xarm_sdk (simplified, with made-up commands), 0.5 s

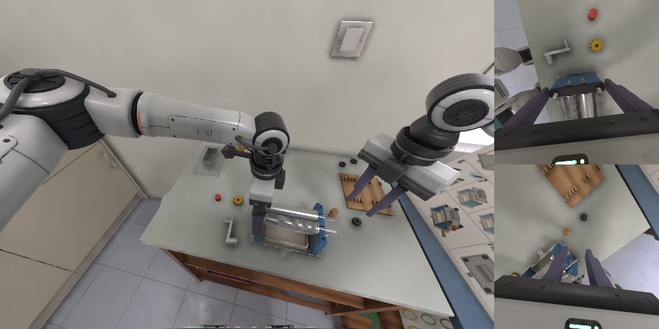R 366 -288 177, 1 0 -100, -87 -49 -1, 40. L 392 -39 107, 0 0 -100, 98 -20 0, 128. Base. Head 0 46. Camera 151 0 537, 70 0 -72, 0 -100 0
right.set_servo_cartesian([366.4, -287.5, 176.7, -179.7, -0.3, -60.3])
right.set_gripper_position(268)
left.set_servo_cartesian([391.8, -39.4, 106.7, -180.0, 0.0, 78.6])
left.set_gripper_position(850)
base.move(0.0, 0.0, 0.0)
head.move(0.0, 45.9)

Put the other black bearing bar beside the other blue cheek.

right.set_servo_cartesian([366.3, -287.6, 176.6, -179.7, -0.3, -60.3])
left.set_servo_cartesian([392.6, -39.7, 121.0, -180.0, -0.1, 78.6])
base.move(0.0, -0.1, 0.0)
head.move(-0.2, 45.9)
